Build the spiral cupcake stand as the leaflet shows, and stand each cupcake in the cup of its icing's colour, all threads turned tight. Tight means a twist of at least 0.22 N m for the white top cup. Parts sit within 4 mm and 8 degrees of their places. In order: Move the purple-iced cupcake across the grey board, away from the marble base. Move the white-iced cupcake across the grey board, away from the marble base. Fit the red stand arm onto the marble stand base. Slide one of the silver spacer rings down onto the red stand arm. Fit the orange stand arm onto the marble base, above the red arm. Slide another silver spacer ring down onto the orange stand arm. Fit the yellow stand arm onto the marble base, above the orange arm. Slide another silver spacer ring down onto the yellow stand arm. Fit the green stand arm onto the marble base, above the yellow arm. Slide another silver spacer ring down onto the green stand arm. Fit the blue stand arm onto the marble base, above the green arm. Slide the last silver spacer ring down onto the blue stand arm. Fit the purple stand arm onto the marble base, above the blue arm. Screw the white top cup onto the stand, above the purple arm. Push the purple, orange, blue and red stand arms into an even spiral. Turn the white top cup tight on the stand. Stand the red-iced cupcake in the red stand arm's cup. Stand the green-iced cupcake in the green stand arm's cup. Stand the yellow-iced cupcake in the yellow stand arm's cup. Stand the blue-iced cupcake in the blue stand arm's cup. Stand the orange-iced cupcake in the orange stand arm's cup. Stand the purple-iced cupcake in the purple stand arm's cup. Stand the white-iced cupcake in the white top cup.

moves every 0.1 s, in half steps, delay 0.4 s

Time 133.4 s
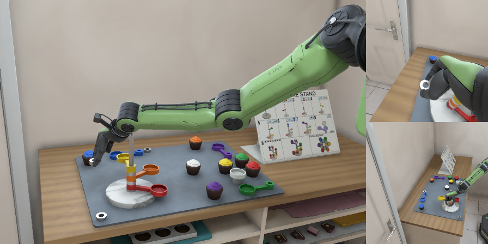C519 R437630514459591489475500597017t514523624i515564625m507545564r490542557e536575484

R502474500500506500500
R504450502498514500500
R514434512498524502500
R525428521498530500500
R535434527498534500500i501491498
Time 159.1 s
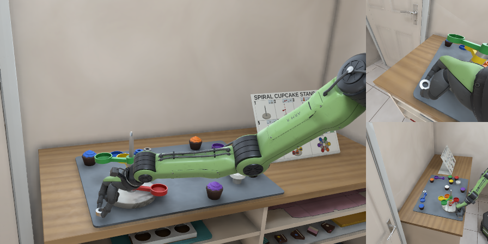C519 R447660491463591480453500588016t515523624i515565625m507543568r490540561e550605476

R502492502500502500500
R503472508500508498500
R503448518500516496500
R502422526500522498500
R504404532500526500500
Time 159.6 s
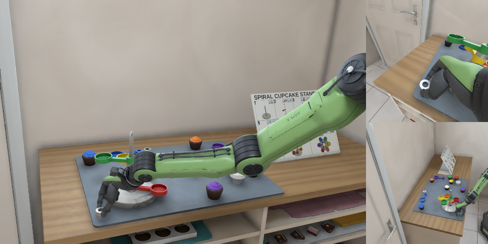C519 R447659491463591481454500589017t515523624i515566626m507544565r490541559e550605476

R506398536502526500500
R507398541502524502500t501508499i501492498r500501499
R511398541502526504500t501509498i501490497m500500499
R515400543502526506500t501511498i502489497m500500498r500501498
R521404547502528506500t501512497i502488496
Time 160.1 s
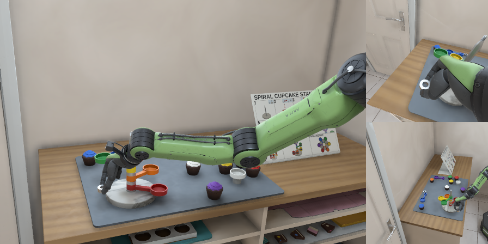C519 R448638499460591489472500596017t515523624i515566626m507544565r490541559e548600482

R527410550502530504500t501511498i501490497r499501498
R534422554500534504500t501506499i501494499
R540440555498538502500t501508498i501493498r500501500
R545464551496538498500t501509498i501491498
R545486545496534496500t501511498i501489497
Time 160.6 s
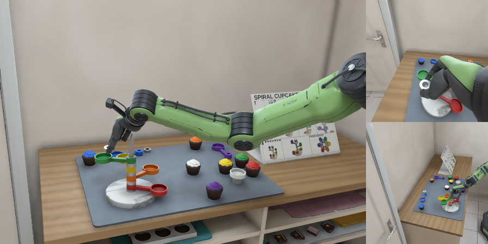C519 R452612511455589501498498600016t515524624i515565625m507544563r490543556e546591490

R538502535498528494500t501509499i501491498m500501499
R528508524498520494500t501506499i501494498m500501500r500499500
R515506513498510496500m500500501r500499501
hold
R502500498500500500500m500499502
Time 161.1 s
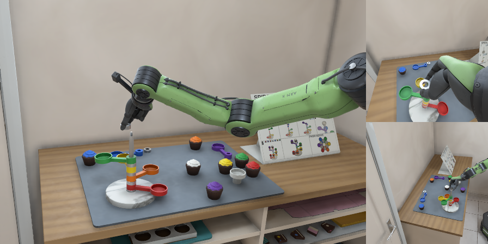C519 R463604524458590513530500595017t515524624i515566625m507545563r490544556e546585496

R500500498
hold
hold
hold
R500512498
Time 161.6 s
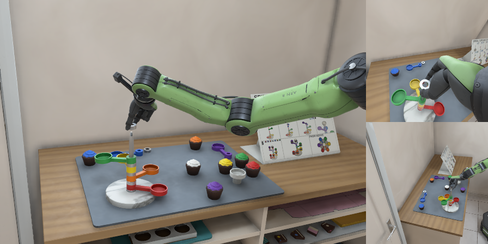C519 R465605526460591514534500594017t516523624i515566625m507544565r490543557e546584496

R500522500
R502528500
R502528500
R500528500
R500528500
R500540498500498500500
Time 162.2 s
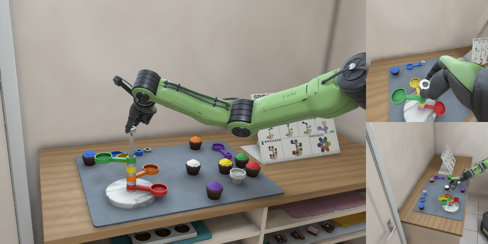C519 R465609526460591515534500594017t516523624i515566625m507544565r490543557e547586496

R500552498500496500500
R500556500500496500500
R500552500500494500500
R500540500
R500526500500496502500
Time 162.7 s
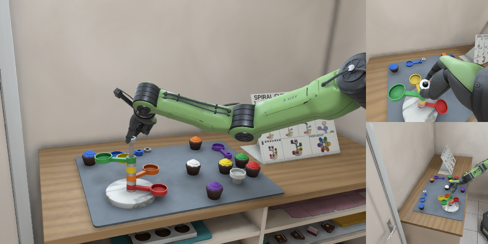C519 R465619526460591514533500594017t516523624i515566625m507544565r490543557e549590495

R500514498
R500510498500498500500
hold
hold
hold
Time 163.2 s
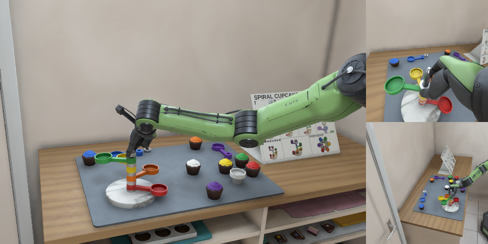C519 R465629526459590512529500596017t516523624i515566625m507544565r490543557e551593494

Rt500503500i500497500
Rt500499500i500499500
Rt500498500i500501500
Rt500497500i500503500
Rt500497500i500504500
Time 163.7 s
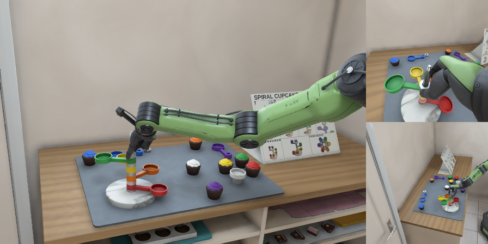C519 R465629526459591512529500596017t516523624i515566625m507544565r490543557e551593494

Rt500493500i500509500m500500502r500499502
Rt500493500i500511500m500499505r500499505
Rm500500506r500499505
Rm499500506r500499505
Rm499500504r500499504
Rm500500503r500499503
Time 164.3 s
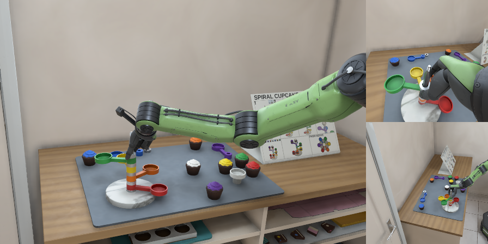C519 R465629526459591512529500596027t515517625i515573625m507544566r490542558e551593494

hold
R508496497502498498500m500500501r500500501
R521488489507494492500
R532482476511488487500
R540480465513482485500
